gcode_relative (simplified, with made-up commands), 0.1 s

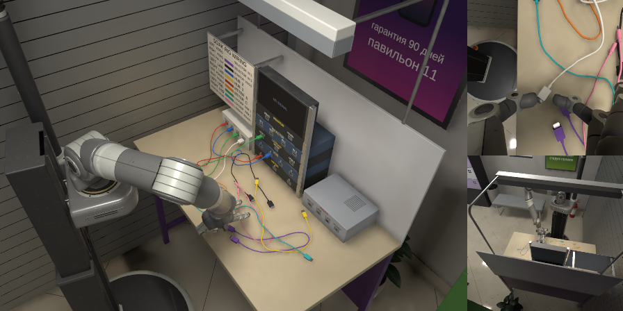R 422 -37 34, 4 39 -92, 98 17 12, 26, tips 0 -26 158, 30 124 157, 0 23 160, -30 125 157. Camera 146 -994 1338, 25 68 -69, 94 -35 0

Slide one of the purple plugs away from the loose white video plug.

G91 G1 X0.0 Y0.0 Z0.0 A0.0 B0.0 C0.0 S25.9
